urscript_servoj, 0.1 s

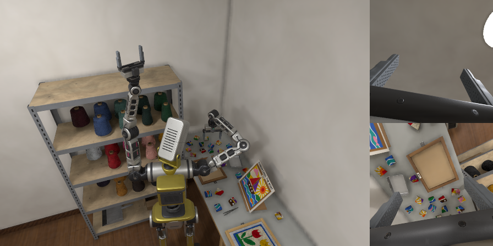R joints 161 68 -120 110 -54 115 -136, 299 -326 422, 0 0 -100, 0 100 0, 110. L joints 164 3 -51 25 122 15 71, 111 142 1155, -8 -5 100, -58 81 -1, 110. Torso joints 424. Base. Camera -970 -34 1473, 82 -6 -58, -9 -100 -3
servoj([2.8039, 1.1789, -2.1022, 1.9184, -0.9343, 2.0112, -2.3798]) # right
rq_move(0) # right
servoj([2.8689, 0.0477, -0.8948, 0.4416, 2.1351, 0.2582, 1.2362]) # left
rq_move(0) # left
set_torso([0.424])
set_base([0.000, 0.000, 0.0000])

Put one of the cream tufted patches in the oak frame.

servoj([2.8083, 1.1836, -2.1008, 1.9225, -0.9332, 2.0144, -2.3773]) # right
servoj([2.8733, 0.0463, -0.8943, 0.4404, 2.1405, 0.2577, 1.2303]) # left
set_base([0.049, -0.001, -0.0065])
